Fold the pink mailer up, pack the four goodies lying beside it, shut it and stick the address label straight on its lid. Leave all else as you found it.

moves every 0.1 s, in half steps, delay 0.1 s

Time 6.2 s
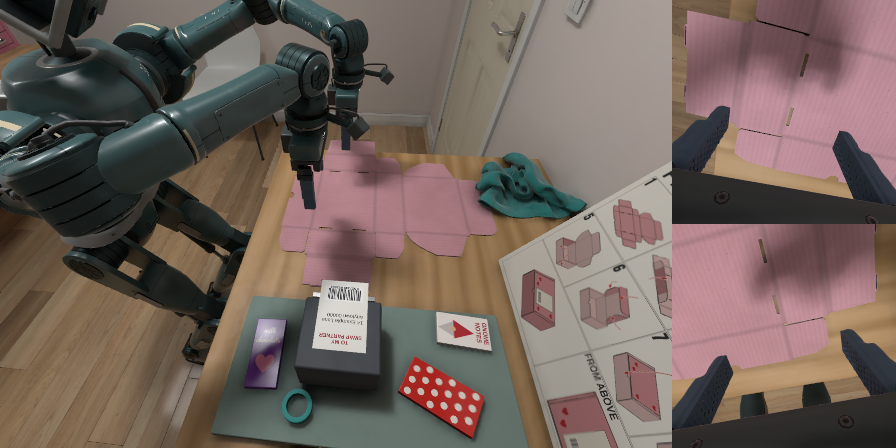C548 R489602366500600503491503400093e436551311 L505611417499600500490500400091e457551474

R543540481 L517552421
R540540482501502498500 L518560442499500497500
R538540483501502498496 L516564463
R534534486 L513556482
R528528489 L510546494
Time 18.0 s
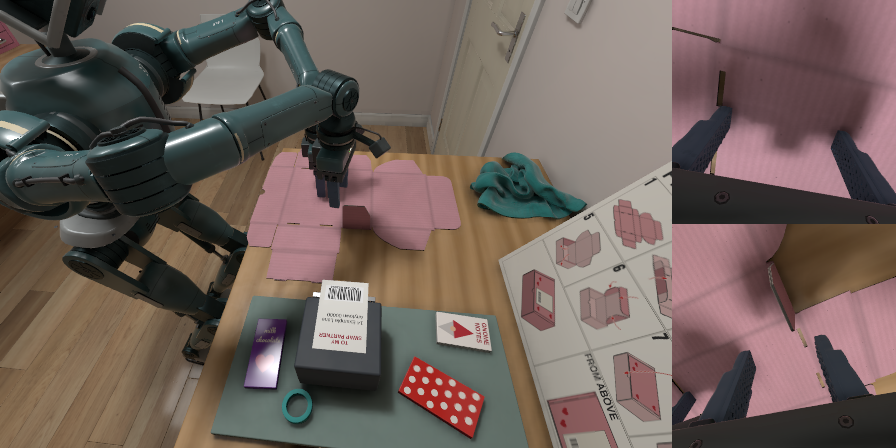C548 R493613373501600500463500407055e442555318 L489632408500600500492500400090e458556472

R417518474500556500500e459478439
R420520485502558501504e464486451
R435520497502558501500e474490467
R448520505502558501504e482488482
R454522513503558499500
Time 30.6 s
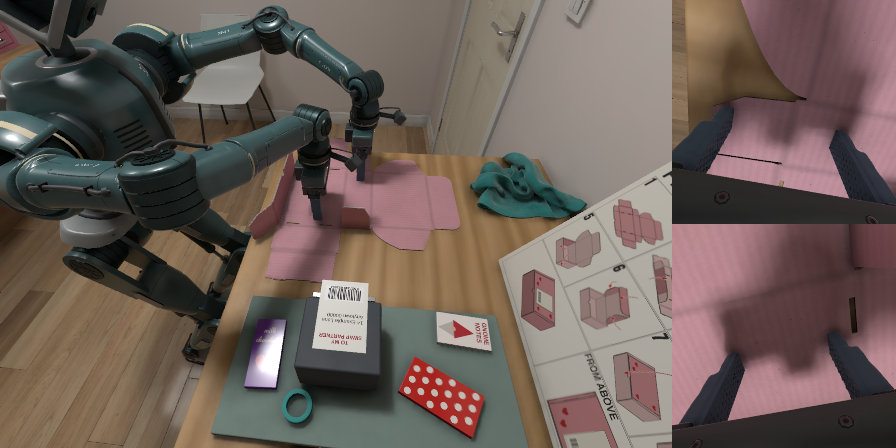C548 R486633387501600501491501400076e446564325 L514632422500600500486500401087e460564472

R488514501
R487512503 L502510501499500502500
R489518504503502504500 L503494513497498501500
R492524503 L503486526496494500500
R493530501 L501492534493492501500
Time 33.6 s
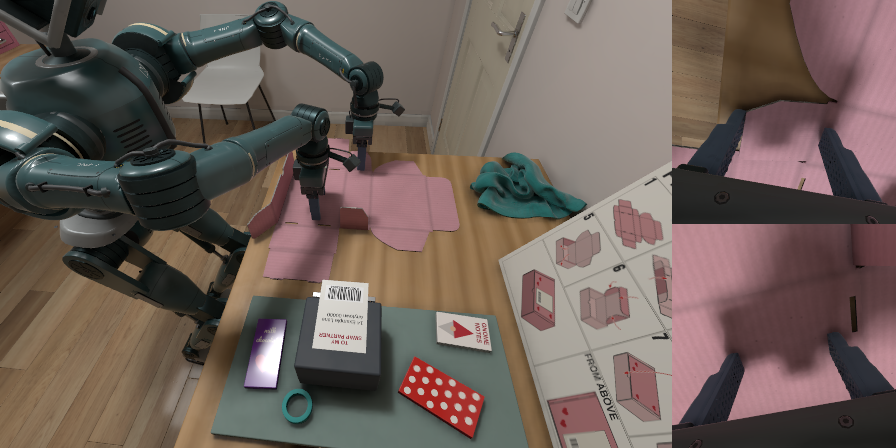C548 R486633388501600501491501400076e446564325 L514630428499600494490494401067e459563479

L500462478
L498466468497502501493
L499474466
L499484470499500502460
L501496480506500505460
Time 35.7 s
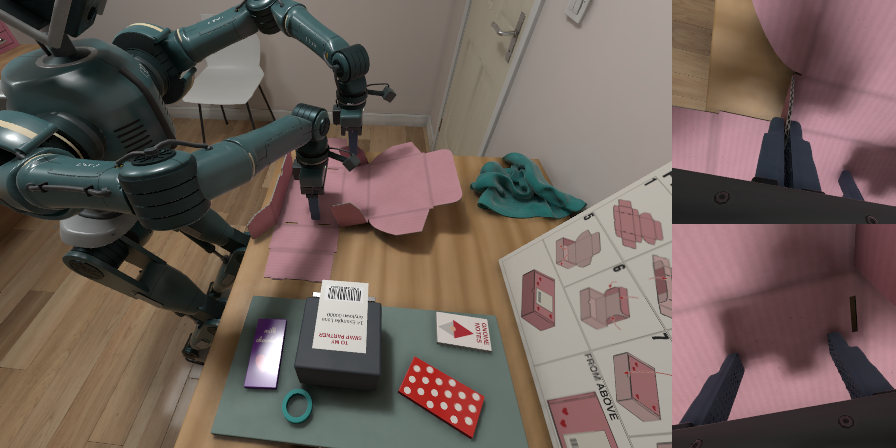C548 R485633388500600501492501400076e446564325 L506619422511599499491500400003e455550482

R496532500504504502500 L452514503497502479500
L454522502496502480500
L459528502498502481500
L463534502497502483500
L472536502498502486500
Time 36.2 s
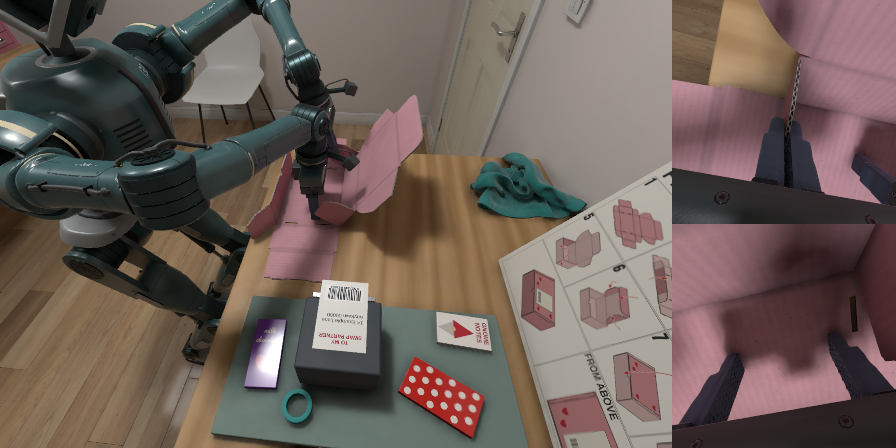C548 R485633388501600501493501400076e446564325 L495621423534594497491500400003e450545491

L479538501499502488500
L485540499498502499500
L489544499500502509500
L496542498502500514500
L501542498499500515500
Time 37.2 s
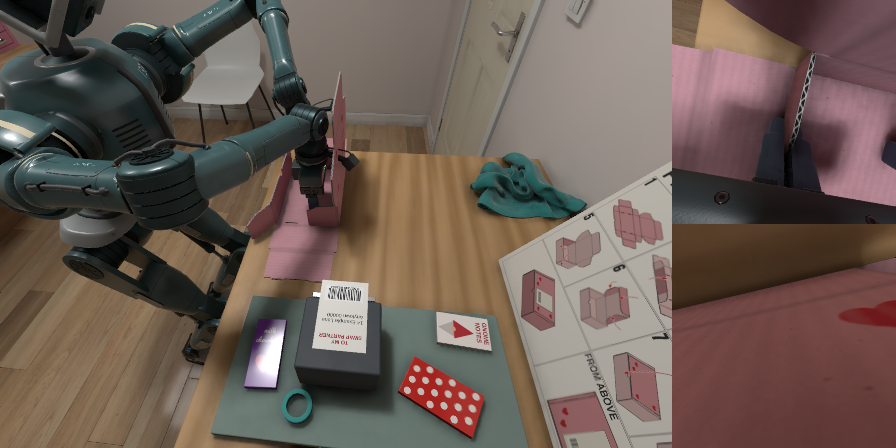C548 R485633388502600501492501400076e446564325 L490632423532595497490500400003e452550490

R494498499504504504487 L505530498
R491464496504504504469
R494422495e484456483
R487406491502502501464e480444486
R462422481495500497500
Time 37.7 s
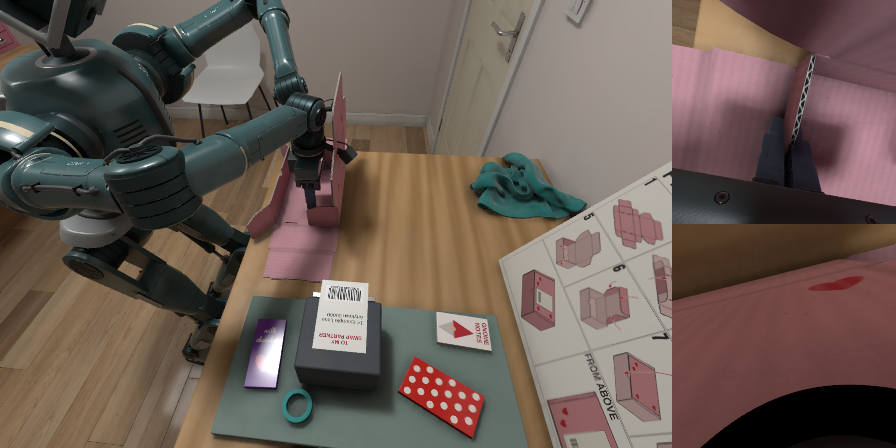C548 R482621387500600502491502400051e443557322 L490632423531595497490500401003e452550490

R435452470488500496470
R418480463485500495500
R410498460483500494478
R410510460482500496500
R414522462482502496490e478478482
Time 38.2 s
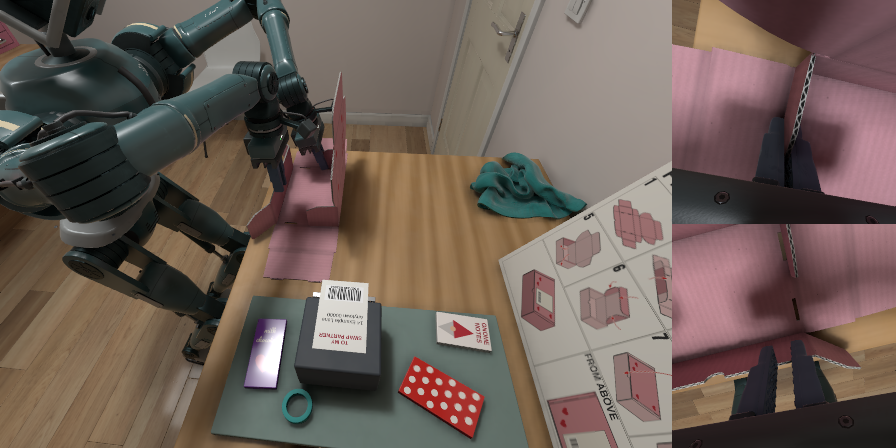C548 R461612378506599490491490401006e435548312 L490632423531595497490500401003e452550490

R436554472487502496500
R466582483
R490590484501498498500
R507578477506498492500
R527546460514498485500
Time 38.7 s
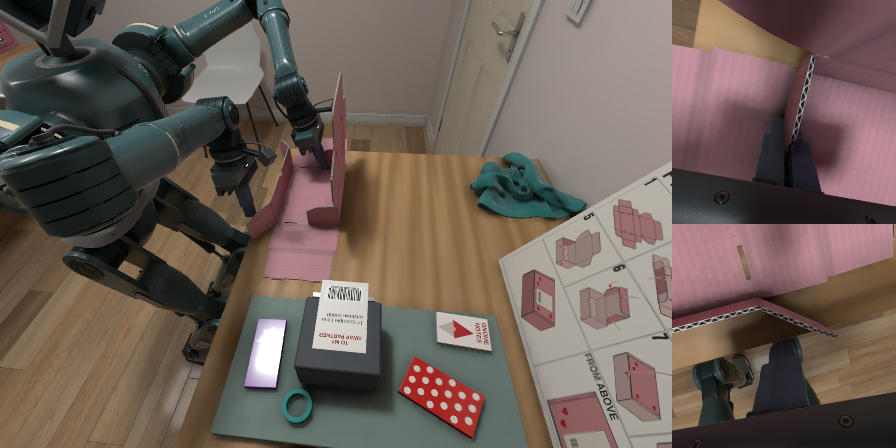C548 R449629371511598483490484402000e435554308 L490632423531595497490500401003e452550490

R544516448524498483500
R558506455530496488500e434530418
R567504473531496495500e448528443
R572502494532496507500e476526472
R573504514530496517500 L503528499
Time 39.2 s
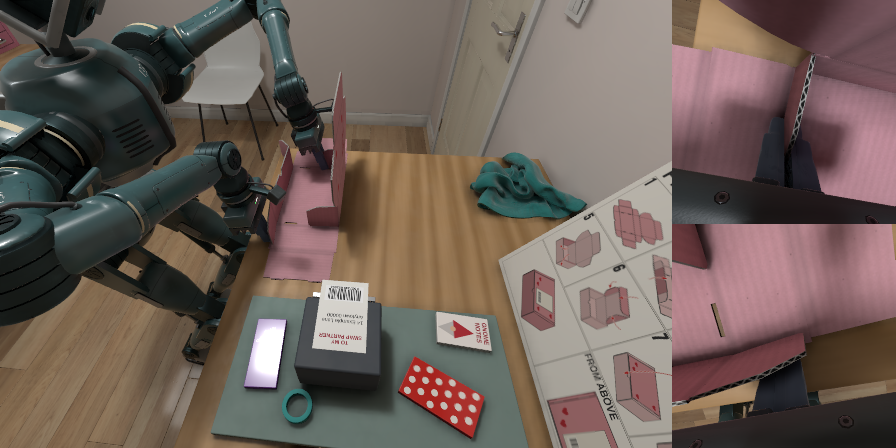C548 R462632361520598509492511401000e422561290 L490632423531595497491500400003e452550490

R567506540523498525500
R551508559514496529500
R533506572505496531500
R513506573497496532500
R493504568489496526500
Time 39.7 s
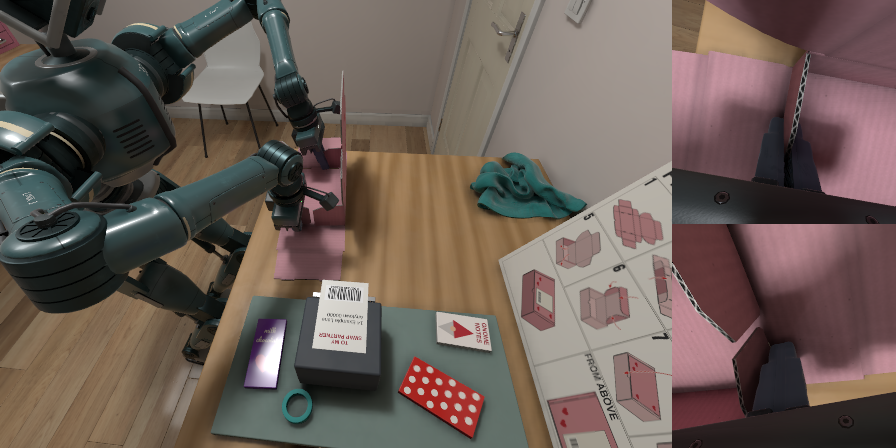C548 R475632374494597522490521403000e437565305 L490632423532595497491500400003e452550490

R474504556486496520500
R468506547484496514500
R469504536485498513500e521484548
R480504522
R495504506496500503500
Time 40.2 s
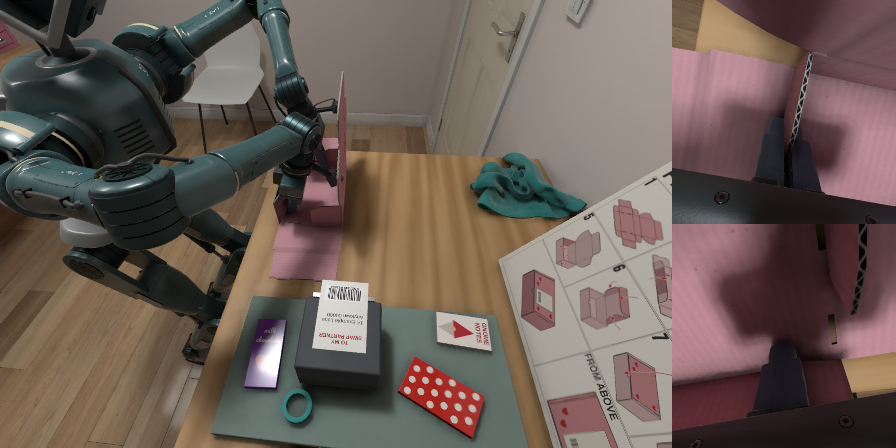C548 R469632386478597508490506401000e444562319 L490632423532595497490500400003e452550490

hold
hold
R521504481511500496500
R541504462521500490500
R544506444522502482500
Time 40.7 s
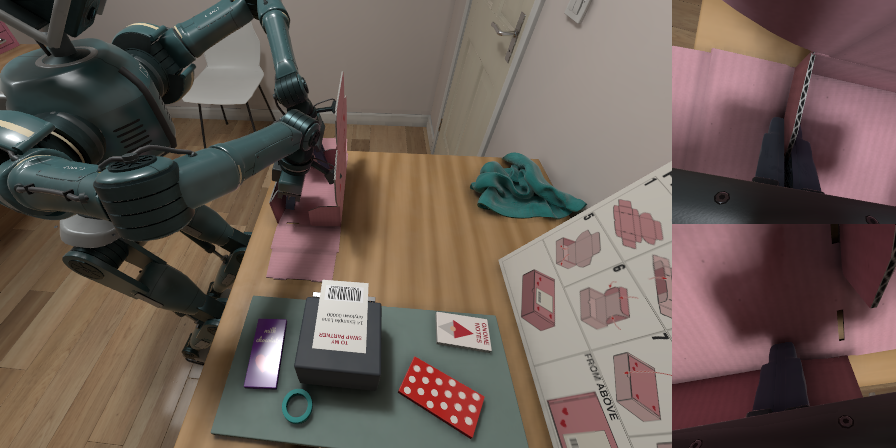C548 R471632384480597512491511401000e442564314 L490632423532595496490499400003e452550490

R533506434517504475510
R519506427508504475509
R507504423497502479529
R506498411487502489500e459486457
R508492403481502497539
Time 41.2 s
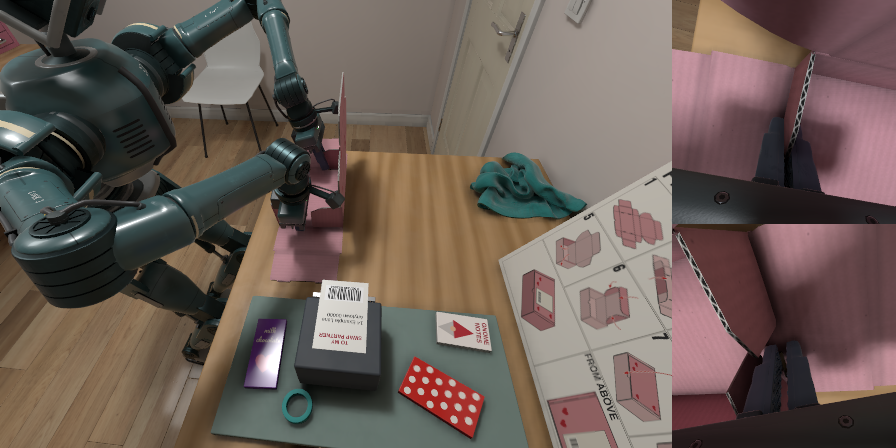C548 R476632366501598522492522403013e429564296 L490632422532595496490499400003e452550490

R506492402484500501500
R502500407490500502526
R500514424495500502500
R499524448
R501526476
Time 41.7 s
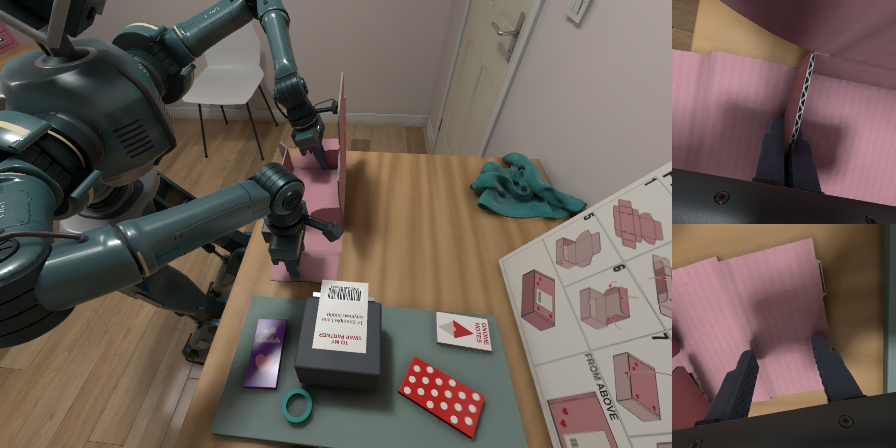C548 R477632343501599512492512401052e420565288 L490632422532595496490499400003e452550490

R502530487
hold
R501526498499500502500
hold
hold
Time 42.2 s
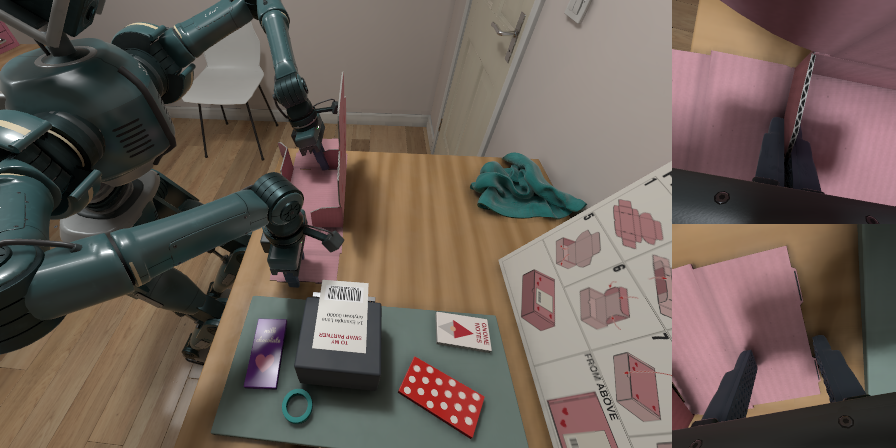C548 R477633341501600510492510401052e420565288 L490632422532595496490499401003e452550490

R508522502504498502500 L501530503
R513522506504496502500
R513520511e508500506
R513518513505496498500
R513512515
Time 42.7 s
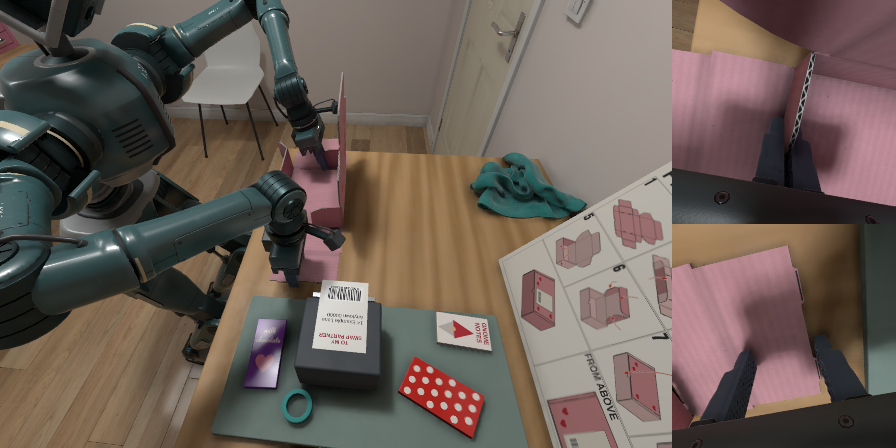C548 R477633341499600508492508401054e422564290 L490632422532595496490499400003e452550490

R513502515
R511484514
R509464518505498498460
R508450524505498498460
R508450529506498496460
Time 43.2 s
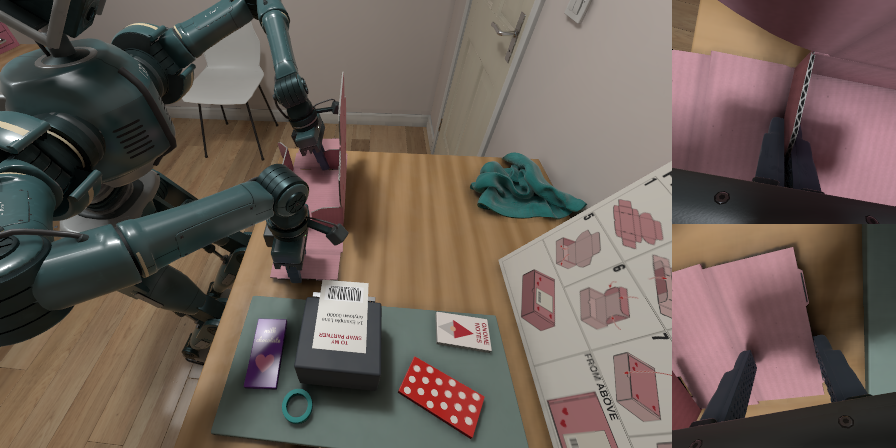C548 R478628342500600508493508401045e422562290 L491632423532595497491500400003e452550490

R511476505502498492460
R511504474496498487500
R505518453491500482500 L498526499
R495518446490502479500e455504469 L498520499
R494524454494502481500 L499514502
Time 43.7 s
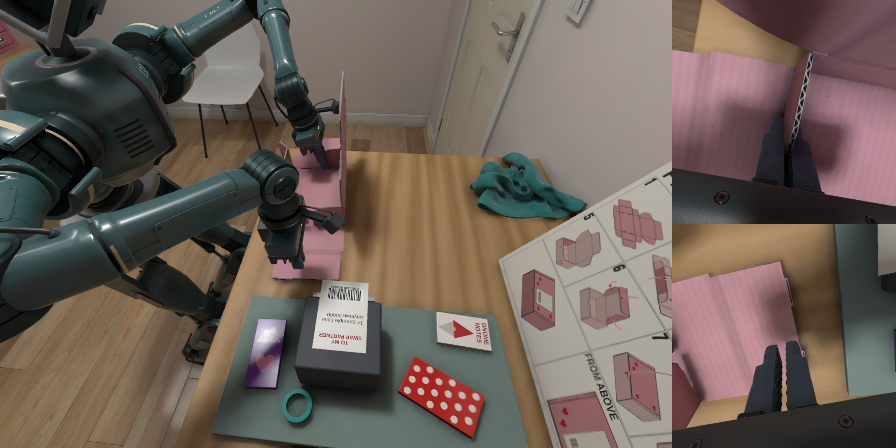C548 R479624336511599503494504400000e415561285 L491632423532595497491500400003e452550490

R495532466496500485500 L500510500
R497542483498500490500 L500506500500502509500
R500544500 L500504500500502513500
R502530514 L500502500500500513500
R503512526504500500500 L500502500500500513500e504502493
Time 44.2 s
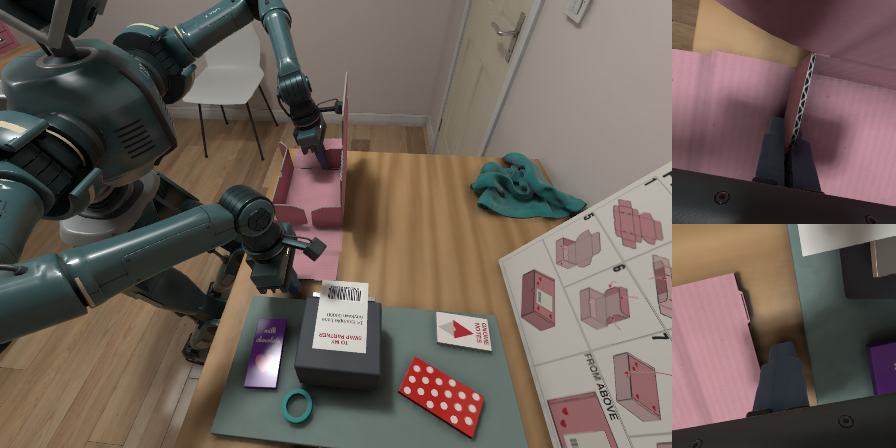C548 R478633330521598501494502400000e411565282 L491631423526596497490499401003e452550490

R503496526513496500500
R502478523522494500500
R504458520530494502500
R504448529537494507500
R507446539538494508500
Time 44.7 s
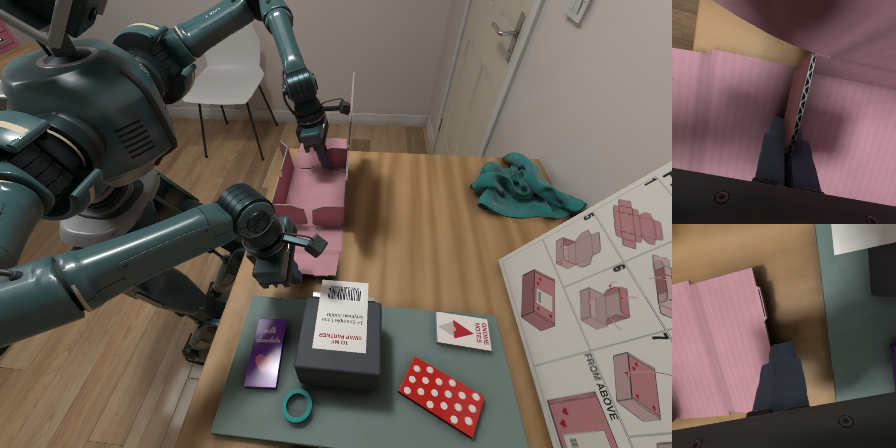C548 R478627336519596519497520402000e408566280 L491631423522597497490499400003e452550489

R509450549536494509500
R510454556522496509500e525482517
R509456558506498510511e541470529
R507460553489500508500
R506466546476502504525
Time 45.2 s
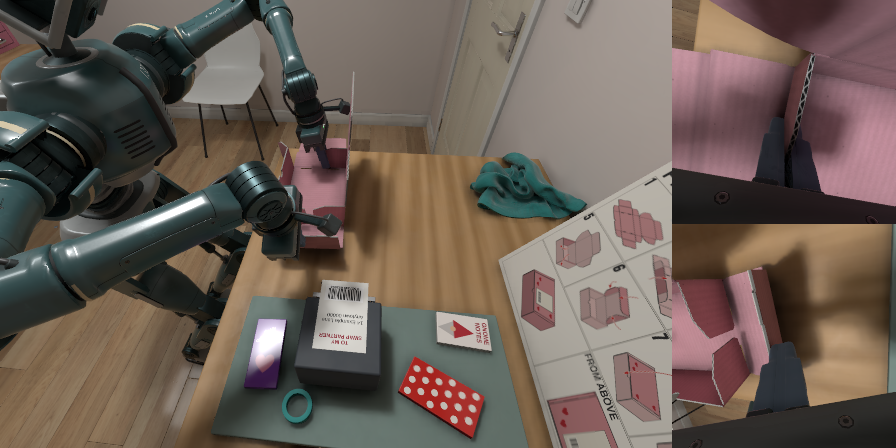C548 R480613349510592537497537407003e415561286 L491631423522597497491499400003e452550489

R505472543470502501500
R504478542470502503522
R504484542467504504500
R504490542468504502518
R504498542479502501500
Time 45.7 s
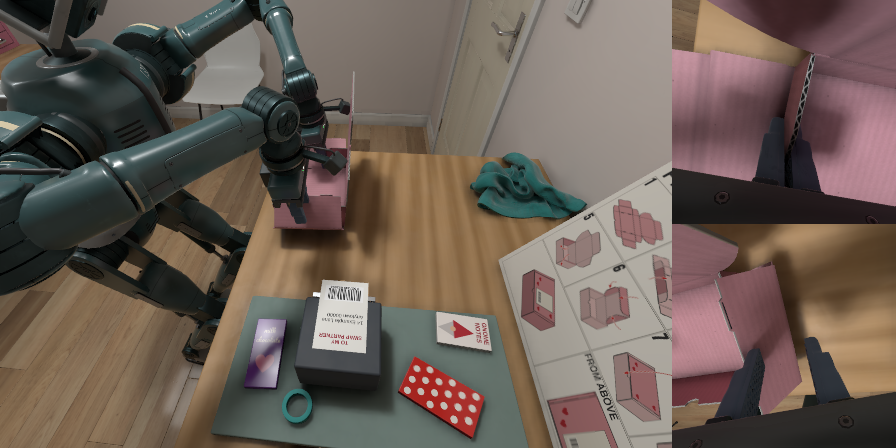C548 R481607361508599507494508400042e428549302 L491631423522597497491499400003e452550489

R504506538
R503506521
hold
R502504501
hold
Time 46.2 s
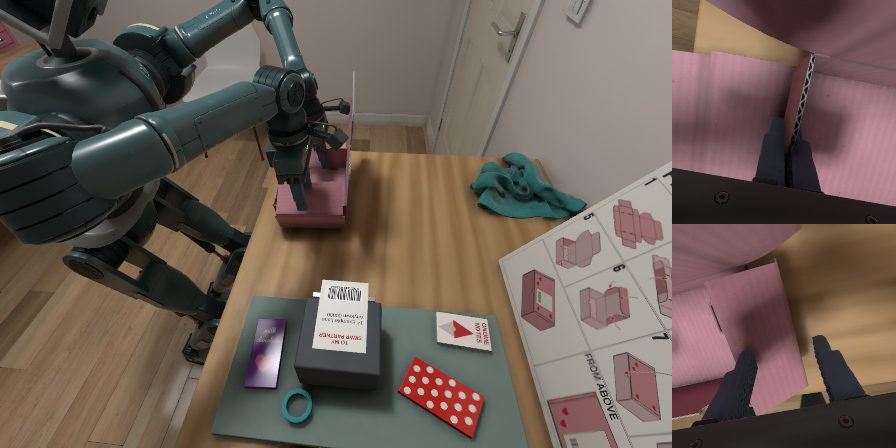C548 R481607367508600501494502400052e432548307 L491631423522597497491499400003e452550489

hold
R506514505517498497512e492514480
R512528513534496495500e485534459
R511534510533498487500e480540454
R509534509528498480506e475534456
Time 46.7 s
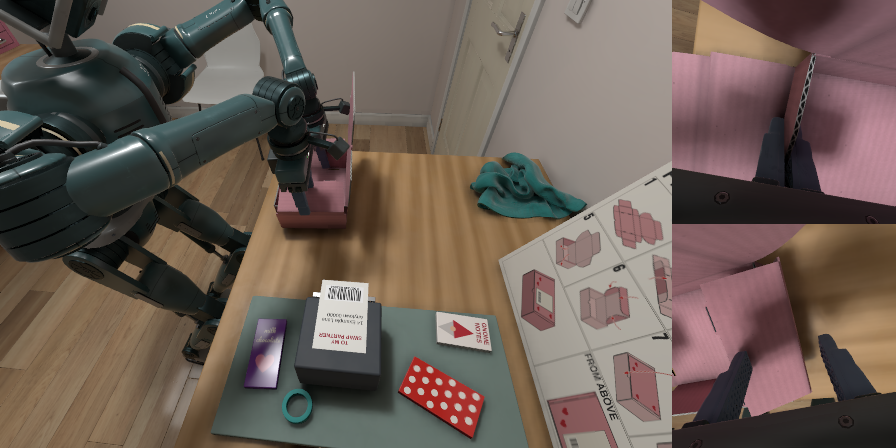C548 R483611369511598518496518402064e429554300 L491631423522597497490499400003e452550489

R505530512524496478500e475532461
R504524515519496480495
R503520517514496480500
R503516517509498482487
R504514515505498485500
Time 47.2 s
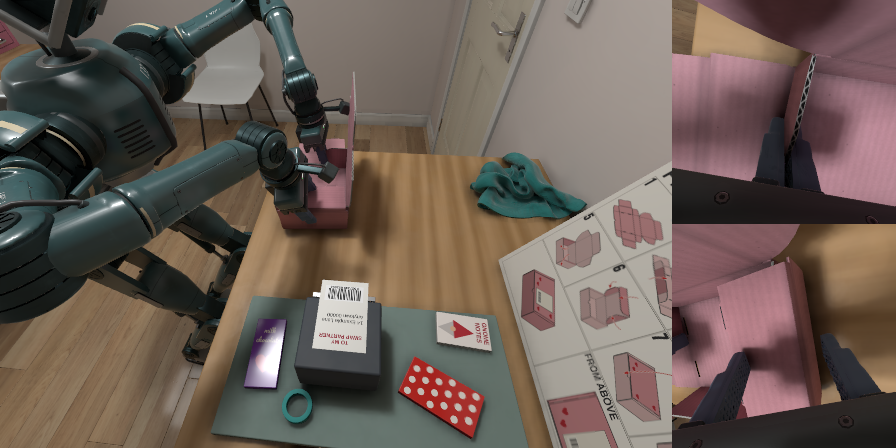C548 R484617373528588537505537407061e424560292 L491631423522597497490499400003e452550489

R504514515501498485493
R502514510492502489500
R501518507484508492497
R501520503479510494500
R501522503477508493497
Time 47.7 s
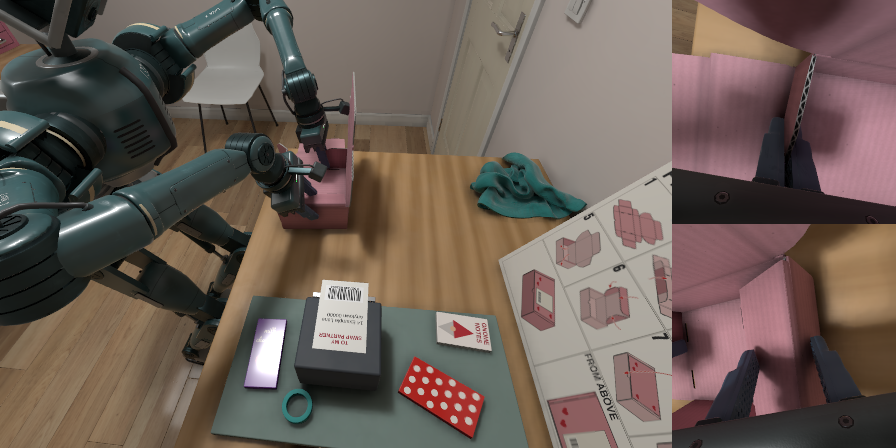C548 R484621375540587530506530405048e427559295 L491631423522597497490499400003e452550489

R502522501477510493500
R503522499479510494494
R503526495482510491500
R503528495485510486490
R501528494486510484500
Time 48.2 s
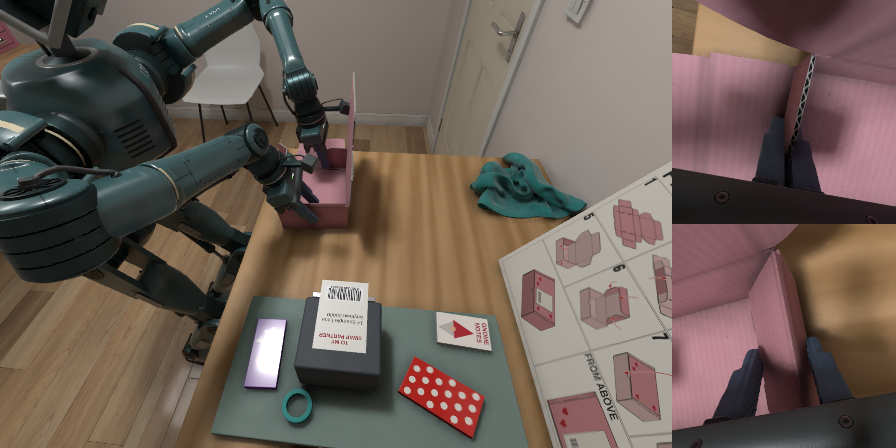C548 R484626374549587508498510401036e433556303 L491631423522597497490499400003e452550489

R500528496487508485490e520500528
R500522496490504493500e513500518
R499512497498500499492e503502504
R500508496e499504497
R500506496499500502490
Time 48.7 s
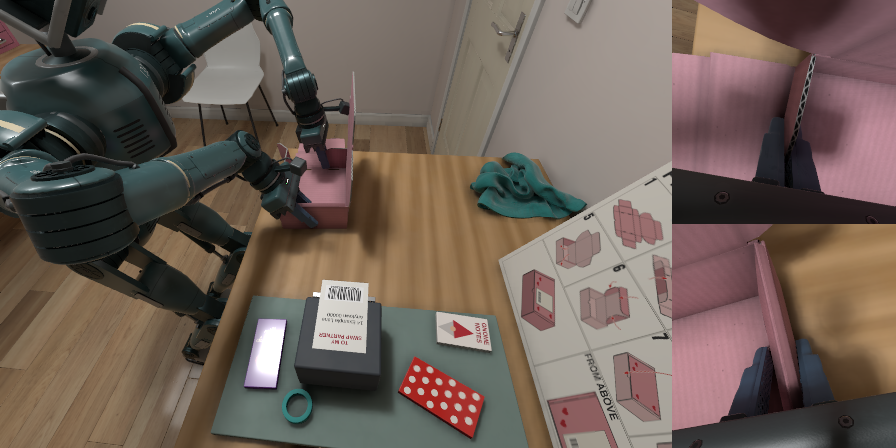C548 R484629372557582499495503400021e434555306 L491631423522597497490499400003e452550489

R500502496
R500500500500502500492
R502500501500502500493
R504498502499502497495
R504498500499502497495
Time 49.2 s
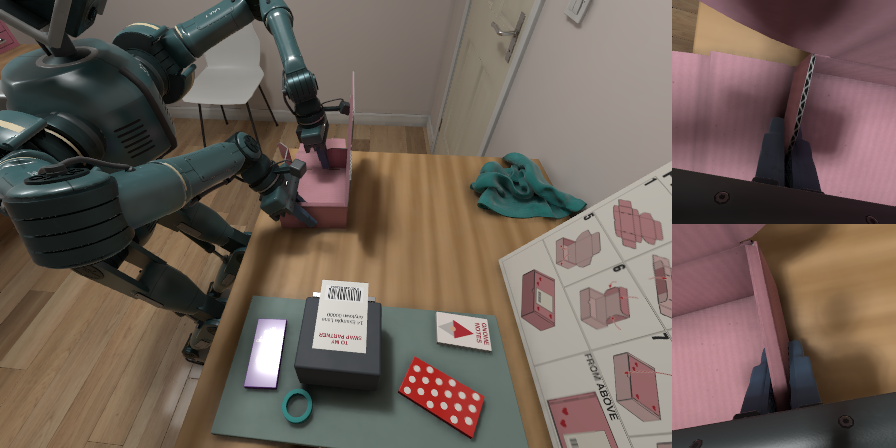C548 R484629371556583499495502400010e434555305 L491631423522597497491499400003e452550489

R506498501501502498495 L496504498499502502500
hold
hold
hold
hold
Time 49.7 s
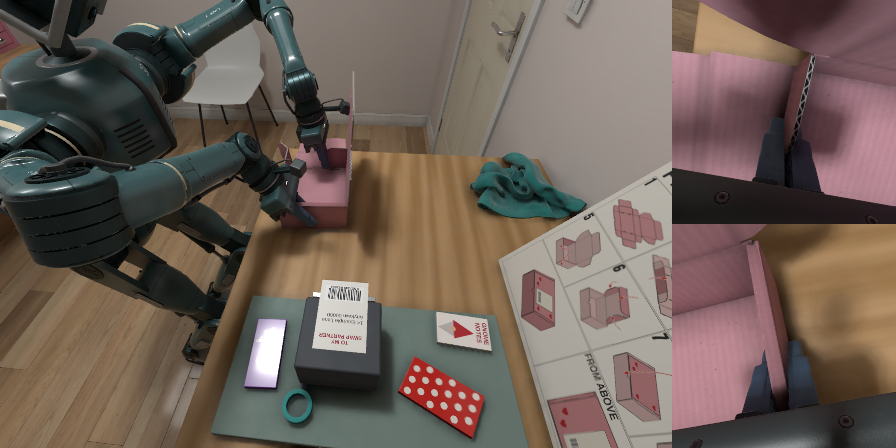C548 R484629371557582499496501400009e434555305 L491631423522597497490499400003e452550489

L497504496
R504500502503504499507
R504514502
R504528502
R504540502500504500507
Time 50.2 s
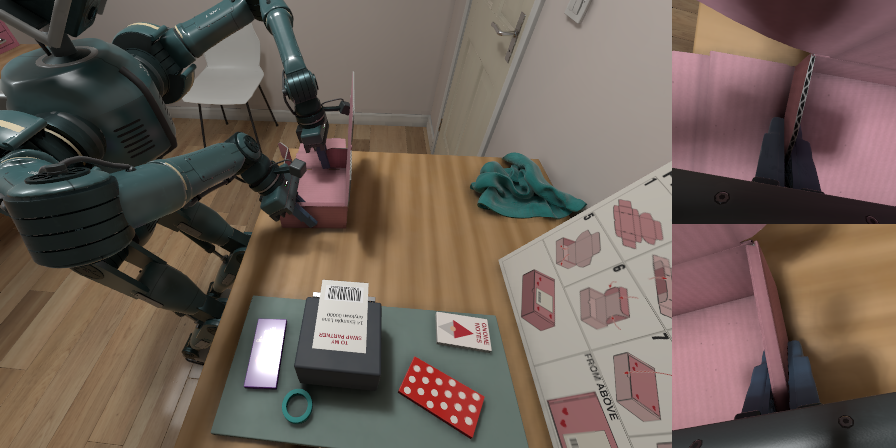C548 R484629371557582499495502400010e434556305 L491631423522597497491499400003e452550489

R504548502
R504554502500502500507
R504556502500502500500
hold
R504504500500500500500 L504504500500500500500
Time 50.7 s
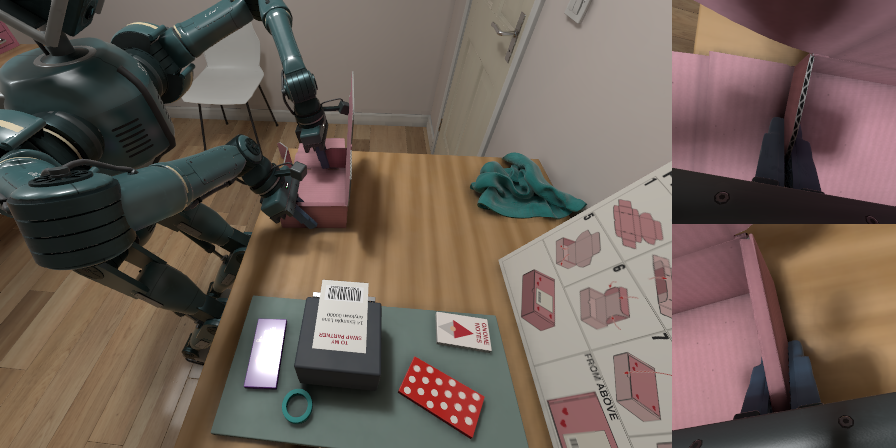C548 R484631371555583499495502400010e435557305 L490631423522597497491499400003e452550489

R504504500500500500500
hold
hold
hold
R504506500500500496510 L501504498499500502490
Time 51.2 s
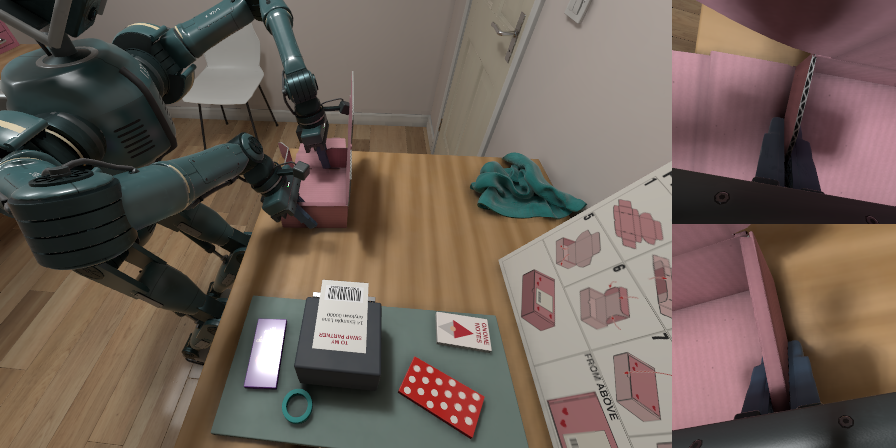C548 R484631371553584499495502400010e434556305 L491631423523597497491499400003e452550489

R504498500498498495506 L501508498
R506492501495496493500 L501514498
R509490500
R513490500 L500514500
R518492500
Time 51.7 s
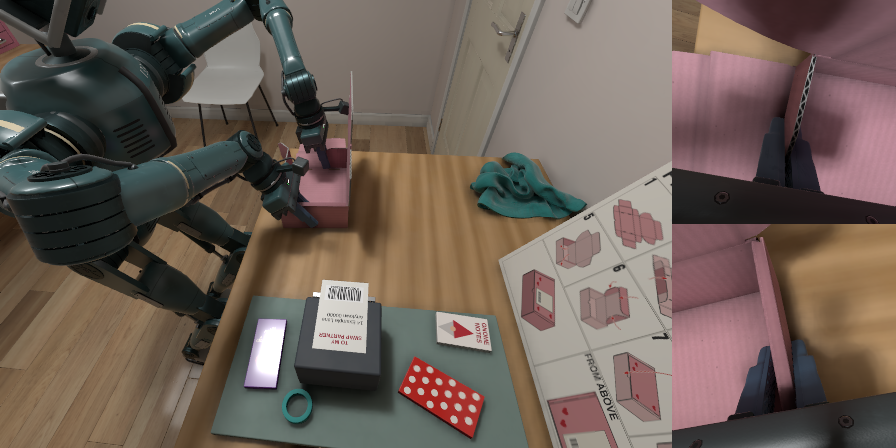C548 R485629372556583499498500400016e434555306 L491631423524597497492499400002e452550489

R518496500501500498492
R514496503500500500492
R511494505500500500495
R506494505498500499495
R504492504498502499495
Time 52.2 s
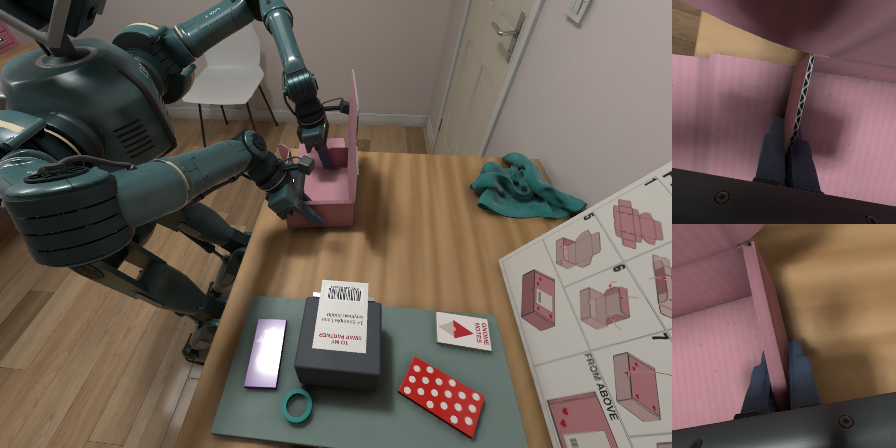C548 R487628371556583499499500400009e434555305 L492631423524597496493498400002e452550490

L496514498504504504500
hold
hold
R504504502503498499508
R503512499503494499500
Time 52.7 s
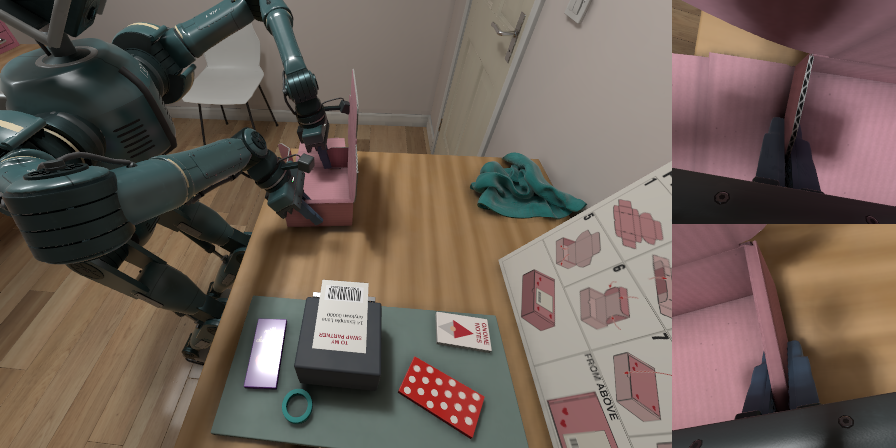C548 R487628371556583500501499400009e434555305 L492631423524597496492498400002e452550490

R501516498503496499500
R500514500500498500500
R500514500
R500518500
R500524500
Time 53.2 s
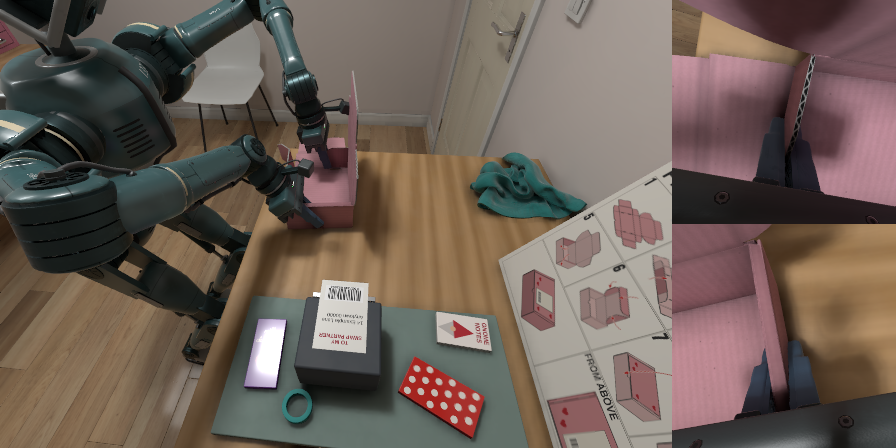C548 R487629371557582502502500400009e434557304 L492631423524597498492500400002e452550489

R500532500
R500536500
R500540500
hold
hold
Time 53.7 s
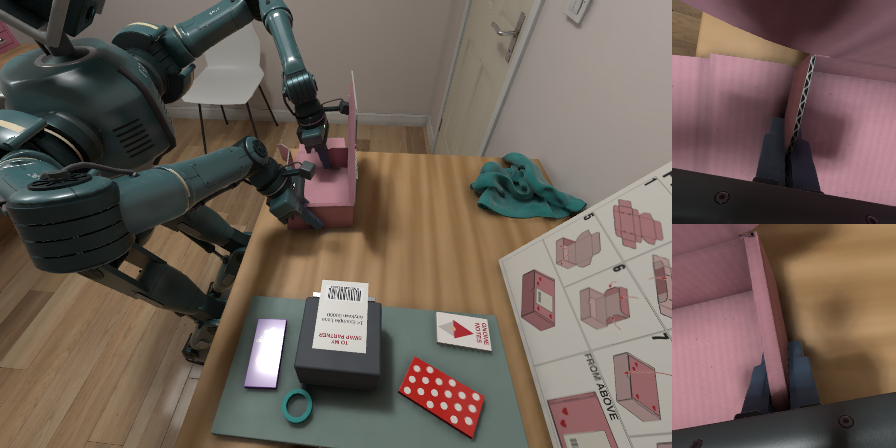C548 R487631371555584501502500400010e434557304 L492631423524597498492500400002e452550489

L495512497
hold
hold
hold
hold
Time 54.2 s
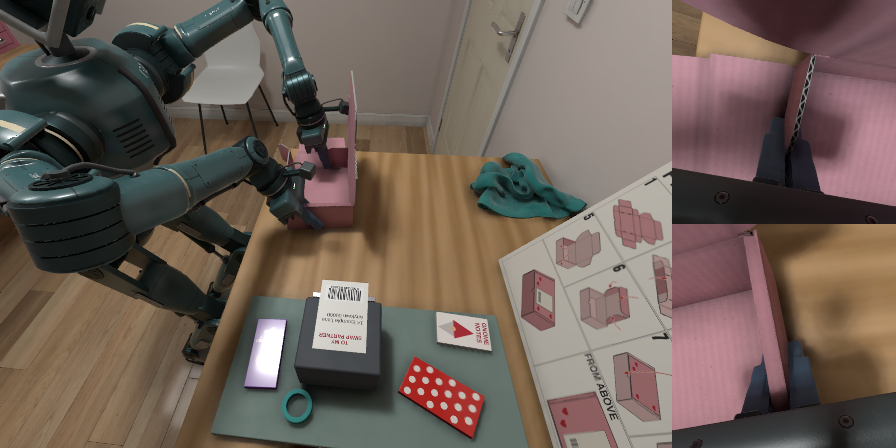C548 R487631371555584501502500400010e434557304 L492631423525597498492500400002e452550489

hold
R503540499
R503546499
R503548499
R503546499500498496508
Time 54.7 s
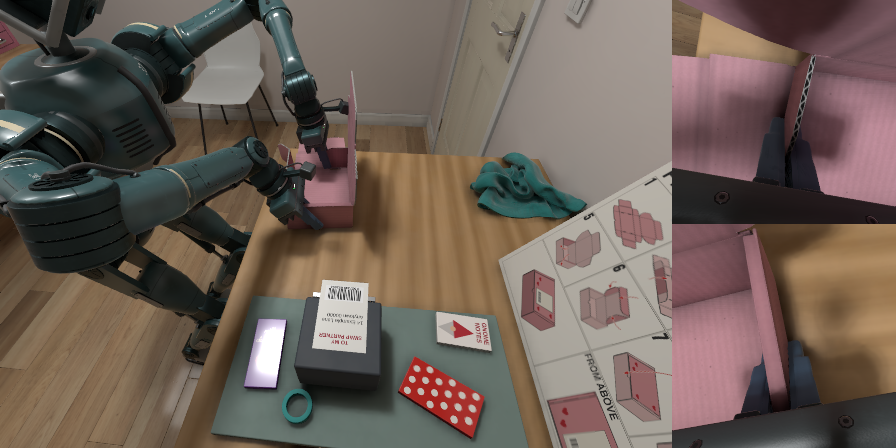C548 R487631371554584501502500400010e434557305 L491631424525597498492500400002e452550489

R503546499
hold
hold
hold
hold
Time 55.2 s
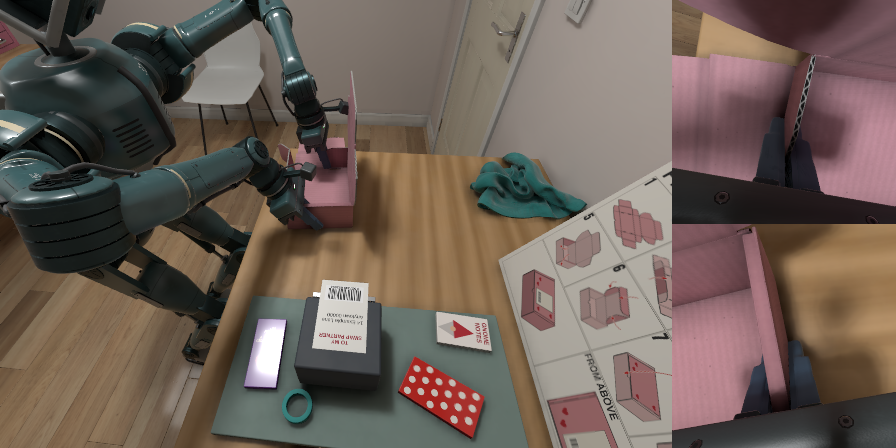C548 R487631371554584502502500400010e434557305 L491631424525597498492500400002e452550489

hold
hold
R504536497499500493490 L499510497500490496512
R504530497 L502508496500478487526
R504528497 L504502493500484491500
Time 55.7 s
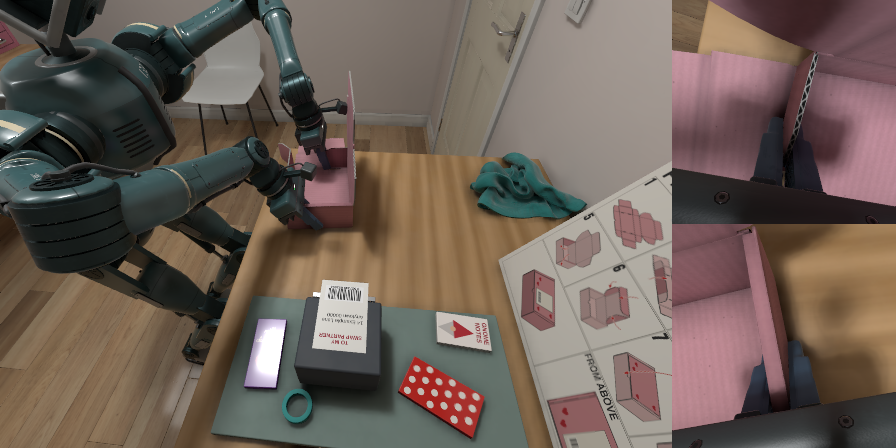C548 R487631371554584501502500400009e434557305 L491632424530595500501500400014e452549488

L506498483499494497526
L508496466
L509498451
L516500450
L520502459
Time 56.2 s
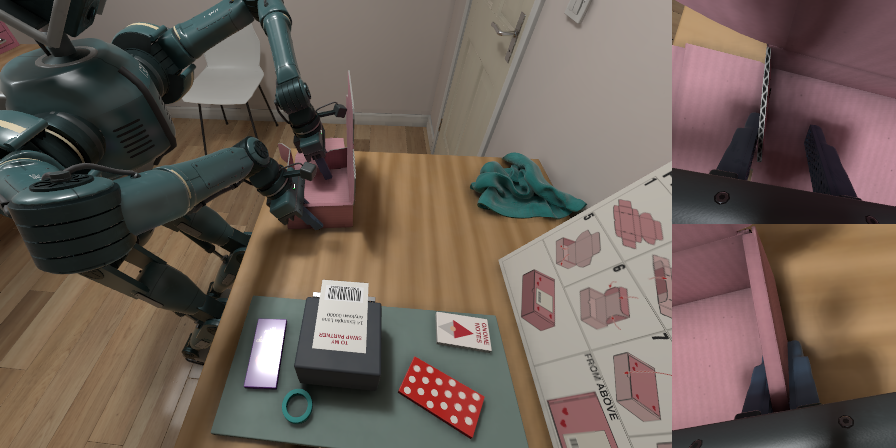C548 R487631371554584502503500400009e434557304 L493631414531595501503500400040e455549479

L528502467
L531502473
L529502481
L527502487
L522502491
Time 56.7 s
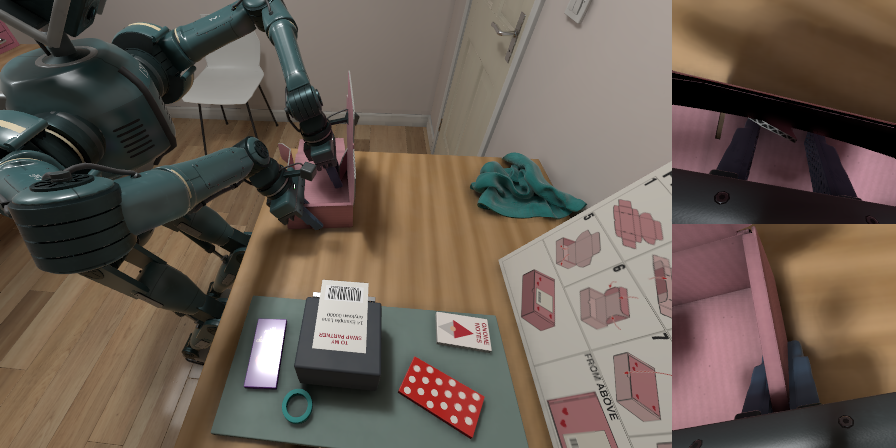C548 R487631371554584502503500400009e434557304 L500631407531595501503500400040e457552472

L518502495
hold
R504528497
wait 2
L504470502500500500492e492478503
L498438504500500500479
